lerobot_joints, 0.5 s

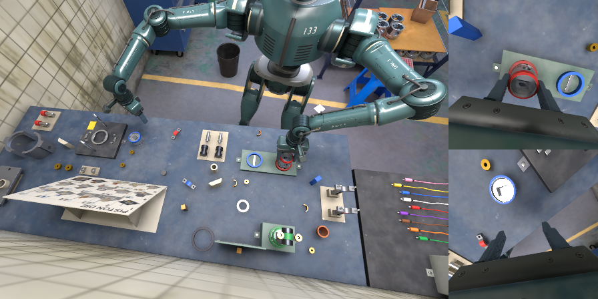R joints 95 64 -112 62 100 -77 10, 489 -543 922, -1 -1 -100, -25 -97 1, 76. L joints 105 34 -126 113 81 -61 95, 429 150 894, 16 4 -99, 25 -97 0, 56. Torso joints 416. Base. Camera 814 56 1697, -37 -19 -91, -38 92 -4
{"right_j1.pos": 95.4, "right_j2.pos": 64.4, "right_j3.pos": -111.7, "right_j4.pos": 62.0, "right_j5.pos": 99.5, "right_j6.pos": -76.6, "right_j7.pos": 10.5, "right_grip.pos": 69, "left_j1.pos": 104.9, "left_j2.pos": 33.8, "left_j3.pos": -125.8, "left_j4.pos": 113.2, "left_j5.pos": 80.6, "left_j6.pos": -60.6, "left_j7.pos": 95.0, "left_grip.pos": 51, "t1.pos": 415.7, "forward.pos": 0.0, "left.pos": 0.0, "turn_left.pos": 0.0}

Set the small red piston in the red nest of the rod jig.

{"right_j1.pos": 95.4, "right_j2.pos": 64.5, "right_j3.pos": -111.7, "right_j4.pos": 62.1, "right_j5.pos": 99.5, "right_j6.pos": -76.6, "right_j7.pos": 10.5, "right_grip.pos": 69, "left_j1.pos": 103.5, "left_j2.pos": 33.8, "left_j3.pos": -125.1, "left_j4.pos": 111.0, "left_j5.pos": 84.2, "left_j6.pos": -60.6, "left_j7.pos": 91.4, "left_grip.pos": 43, "t1.pos": 415.8, "forward.pos": 0.0, "left.pos": 0.0, "turn_left.pos": 0.0}
